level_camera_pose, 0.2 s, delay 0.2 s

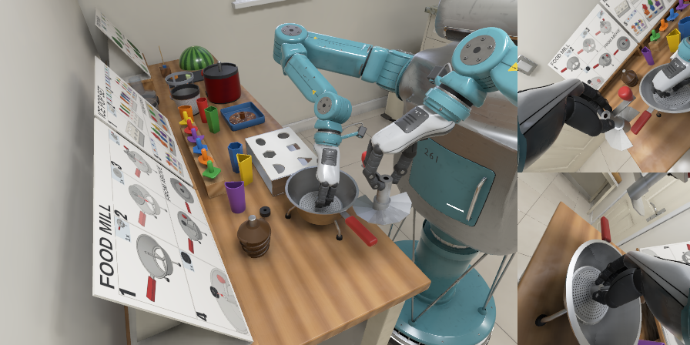R 114 558 571, -18 98 2, -13 0 -99, 11, tips 15 33 125, 24 59 125, 6 60 125. L 195 372 422, 0 100 0, 98 -1 22, 13, tips 14 -33 124, 24 -60 125, 6 -61 126. Base. Camera 1404, -5 63 78, 100 8 0
R528640393482598502487500401011t500500500i500500500m500500500 L549593355500600500598499522013t500500500i500500500m500500500 B500500500

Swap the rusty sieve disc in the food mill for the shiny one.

R528640393482598502488500401012t500499500i500501500m500501500 L549593355500600500598499522000t503480493i498510497m500511495
